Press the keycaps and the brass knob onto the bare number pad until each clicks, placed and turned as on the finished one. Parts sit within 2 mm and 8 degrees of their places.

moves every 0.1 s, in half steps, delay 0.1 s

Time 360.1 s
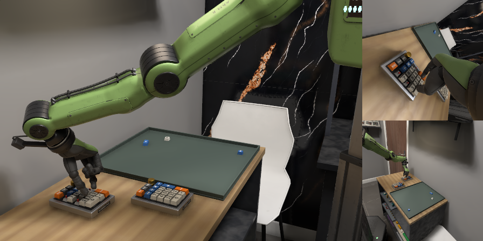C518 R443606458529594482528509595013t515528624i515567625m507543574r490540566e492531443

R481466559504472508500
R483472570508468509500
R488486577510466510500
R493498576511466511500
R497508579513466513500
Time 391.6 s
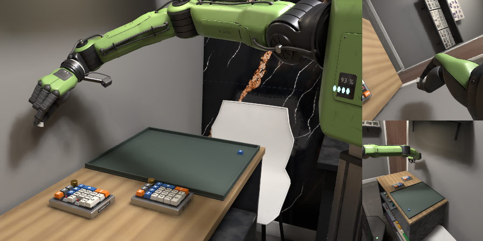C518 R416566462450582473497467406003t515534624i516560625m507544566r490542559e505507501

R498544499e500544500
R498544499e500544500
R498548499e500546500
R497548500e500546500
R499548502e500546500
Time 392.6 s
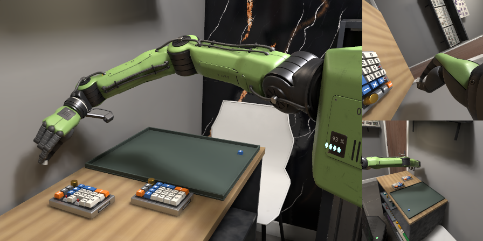C518 R416591462450582473497467406003t515534624i516560625m507544566r490542559e505532501

R498540499e498542499
R498532499e498538499
R499522502e498526499
R500510500
hold
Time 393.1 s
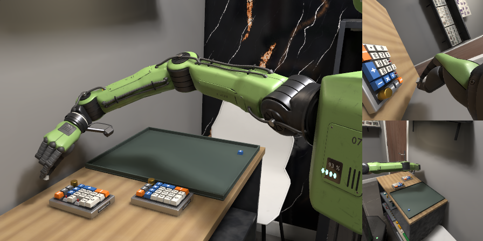C518 R416600462451582472497466406003t515534624i516560625m507544566r490542559e505543500

hold
hold
hold
R508502499504492501500
R515504497507484501500
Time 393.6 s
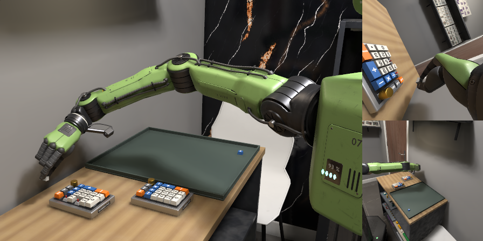C518 R416601462451582472498467406003t515534624i516560625m507544566r490542559e505543500

R525506494512476501500
R531508493514470501500
R532504495516468500500
R532504495514466498500
R529502495514466501500
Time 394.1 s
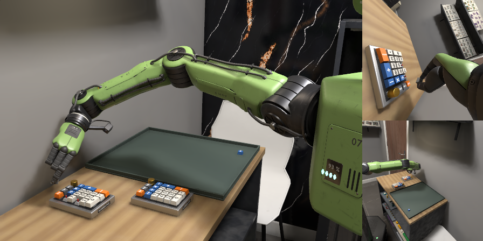C518 R423602461457585470522478405003t515534624i516560625m507544566r490542559e502538498

R526502493514466501500
R523500493514466498500
R523500493514466498500
R522500494514466498500
R521500493511466499500
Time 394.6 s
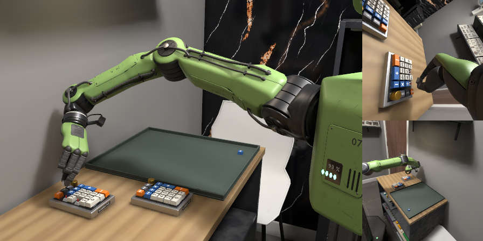C518 R430603459466589469550489414003t515534624i516560625m507544566r490542559e496532491

R519500492511466499500
R516502492512466497500
R515504491512466497500
R513508490512466497500
R510512490510466497500
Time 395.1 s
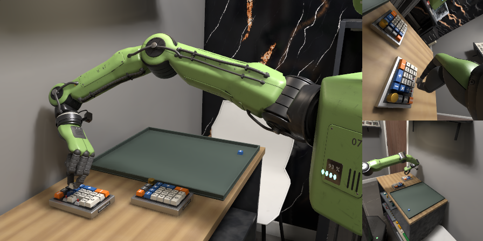C518 R435604457478593470575496434003t515534624i516560625m507544566r490542559e489529481

R508514486510466497500
R506512487508472496500
R503512490507480498500
R502512494503490500500
R501512498502496501500
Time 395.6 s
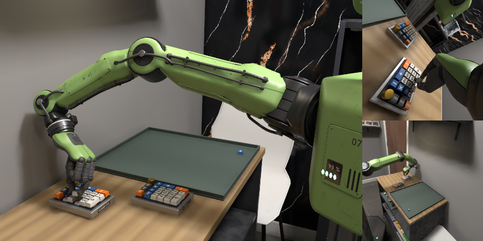C518 R437607454487595472589499454003t515534624i516560625m507544566r490542559e483530469

hold
R500502500
hold
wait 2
R500502500503500500500
R501504498505498497500
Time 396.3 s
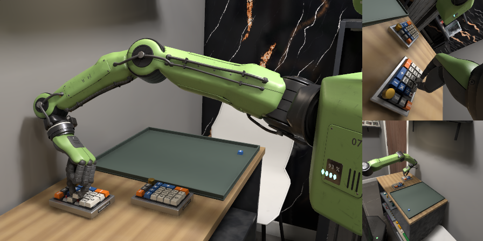C518 R437608454487595473589499454003t515534624i516560625m507544566r490542559e482530469

R501504498
R500504497
R500502500
hold
hold
hold
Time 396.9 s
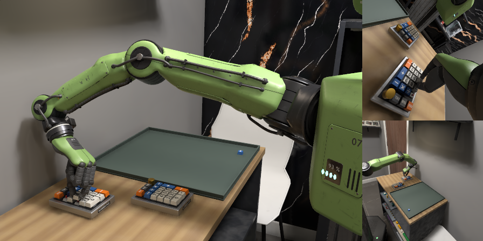C518 R437609454489596475589499455003t515534624i516560625m507544566r490542559e482531467

Rt501503499i500498499
Rt501500500i500499500
Rt500498500i500502500
Rt500497500i500503500
Rt500497500i500503500
Rt500497500m500500501r500500501
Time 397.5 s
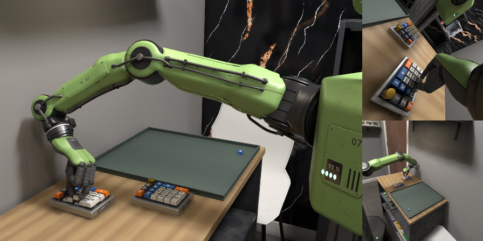C518 R437609454488596475589499455006t516532624i516562625m507544566r490542559e482531467

Rm500500502r500499504
Rt499499500i499501500m500501504r500499505
Rm500501504r500499505
hold
Rm500500502r500499502
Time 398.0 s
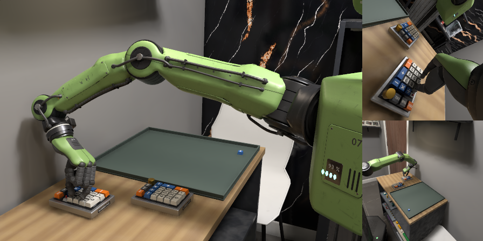C518 R437609454488596475589499455011t515529624i515565625m507545569r490541564e482531467

R500496500m500500502
hold
R500496500m499500502r500500501
hold
Rm500499501
Rm500499501
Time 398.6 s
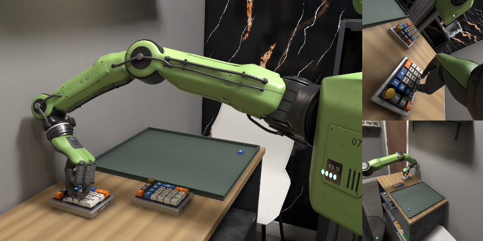C518 R437609454489596475589499455011t515529625i515565625m506545573r490540566e482531467

R499500502496496505500
R495498503487488513500
R492498507482484519500m500500501
R493500509482488519500
R493500509486492517500
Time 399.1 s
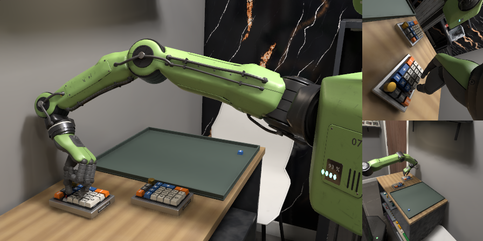C518 R436608455482592465593504463010t515529625i515565625m506544574r490540566e483531470

R491500508490496515500
R491502505495498509500
R496502502499500504500
hold
hold
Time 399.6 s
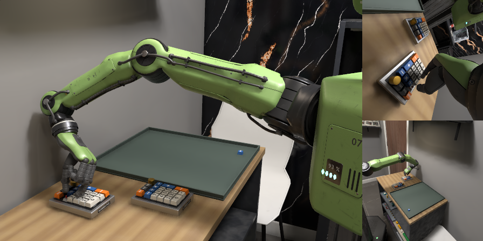C518 R434609456475588459593510464010t515529625i515565625m506544574r490540566e484531473

hold
R500502500
R500510500e500512500
R501518498e500518500
R500516500e500516500
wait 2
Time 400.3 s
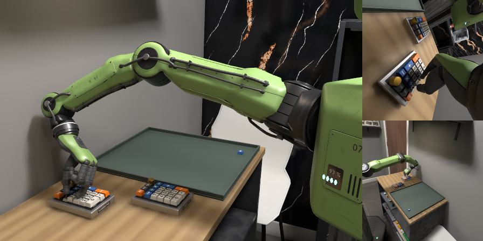C518 R434610456475587459593510465009t515529625i515563625m506544574r490540566e485533473

R497512500t500499500i500503501
R497504500500500500500t500498500i500504501
R496496502498500499500i500505501
R497488500
R498478496498500499500i499504501
R500468474493500502500i499500500
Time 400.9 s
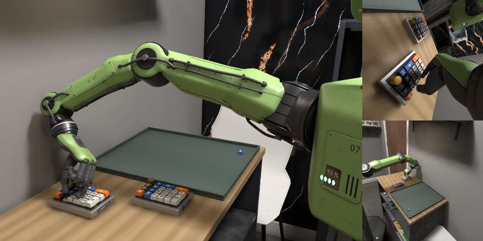C518 R434609456476587458593509464013t515528625i515567626m506544575r490540566e485533473

R501464450487500507500i500498500
R505470425483500512500i500498499
R513478409483502515500
R521482402483502515500
R526480406482502516500
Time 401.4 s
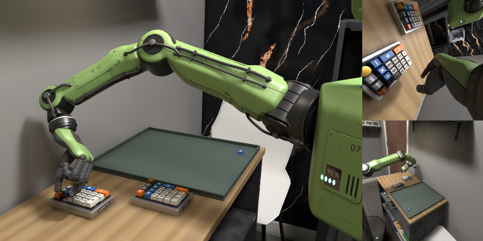C518 R434601441469580449592512463013t515527624i515566625m506544575r490540566e488525476

R525482423486502514500
R520486445490500510500
R512492471493500505500
hold
R500500500
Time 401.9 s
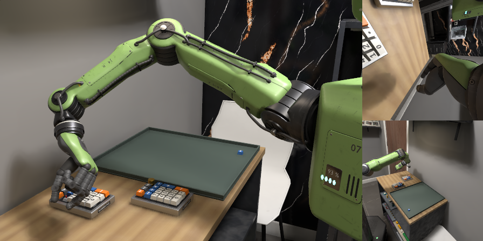C518 R439597423461571442590517461013t515527624i515566625m506544575r490540566e493520479

hold
hold
B500500507
B500500520
R500500497 B500500536
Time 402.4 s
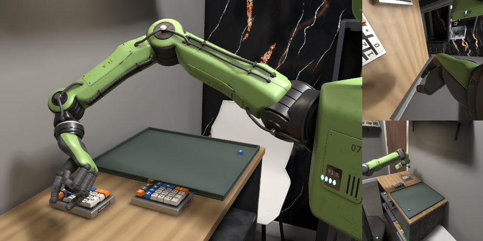C518 R439597422461571441591517461013t515527624i515566625m506544575r490540566e492520479

B501500549
R501500496 B501500559
B501500568
B501500573
B501500576
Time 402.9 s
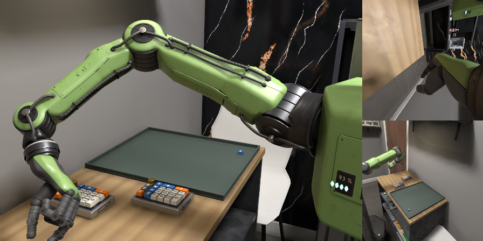C518 R440597389474571434597517481013t515527624i515566625m506544575r490540566e481520459

B501500575
R501500498 B501500572
B501500565
B500500555
B500500543
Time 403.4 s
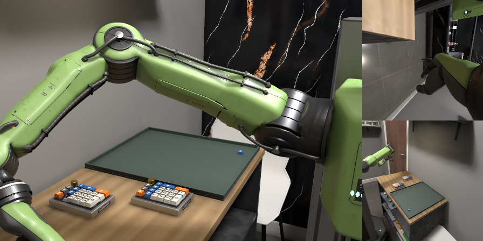C518 R450597348492571430598517506013t515527624i515566625m506544575r490540566e471520426

R499500502 B501500530
B501500516
R496500502 B503500505
B511500499
B523500498
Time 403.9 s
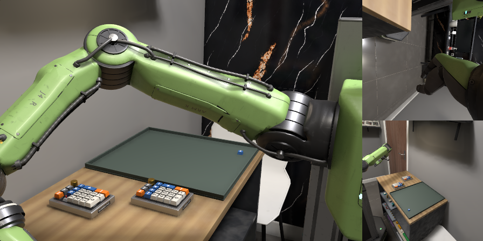C518 R454597337498571429598517514013t515527624i515566625m506544575r490540566e470520414

R499504494500500500500 B535500499
B545500500
B553500500
B559500500
B564500500
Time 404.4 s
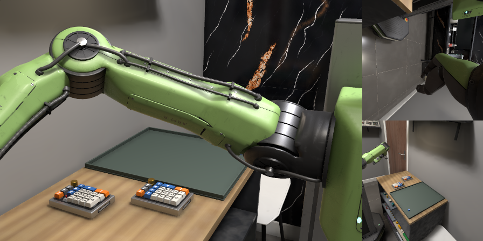C518 R444597318497570429598517513013t515527624i515566625m506544575r490540566e461520397

B567500499
B568500499
B566500499
B562500499
B556500499
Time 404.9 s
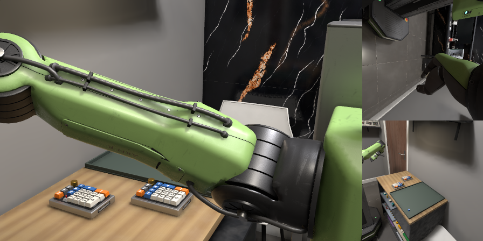C518 R428597287497571429598517513013t515527624i515566625m506544575r490540566e446520366

B549500499
B540500500
B529500500
B517500500
B506500499
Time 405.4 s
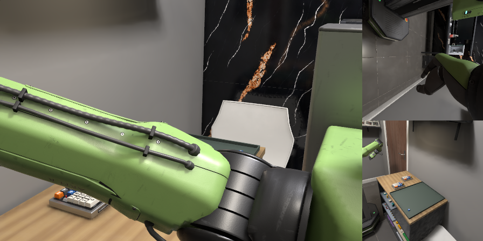C518 R418597267497571429598517513013t515527624i515566625m506544575r490540566e435520345

B500500494
B499500486
B500500476
R497500500 B500500468
B500500460
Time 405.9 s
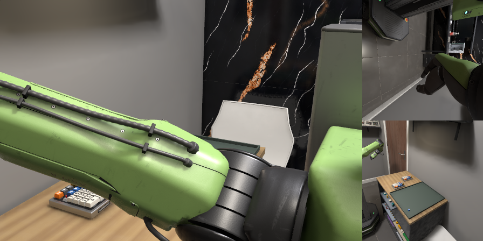C518 R415597274493571430598517508013t515527624i515566625m506544575r490540566e435520348

B499500452
B499500445
B500500439
R500500500 B500500433
B499500428
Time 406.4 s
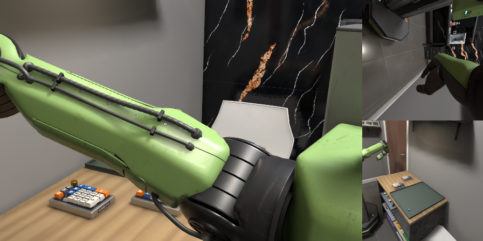C518 R406597303480571432598517489013t515527624i515566625m506544575r490540566e439520371

B499500424
B500500420
R500500500 B500500418
B499500416
B499500415
